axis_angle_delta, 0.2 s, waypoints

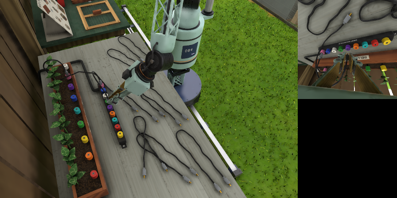R 493 -669 112, -28 -58 -76, 90 -44 1, 12. Camera 1154 -759 930, -57 24 -79, 40 92 0

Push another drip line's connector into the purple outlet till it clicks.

position: -0.1 0.0 -0.3; rotation: 0.97 -0.22 -0.05 0.3; gripper: 0.0
